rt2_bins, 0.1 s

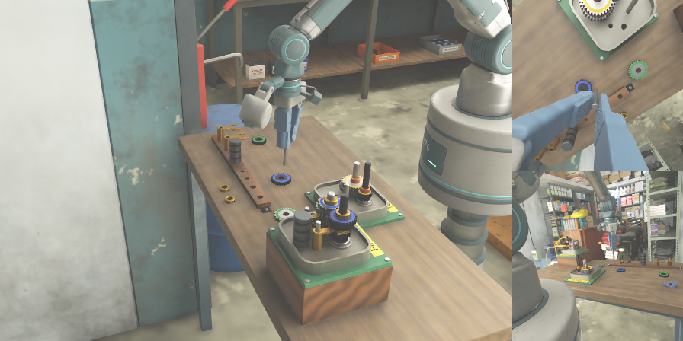R 620 125 939, 2 0 -100, 66 75 1, 8. Base. Camera 846 1301 1567, -11 -85 -51, -99 13 0

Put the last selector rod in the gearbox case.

0 111 142 127 128 128 139 254 128 128 128
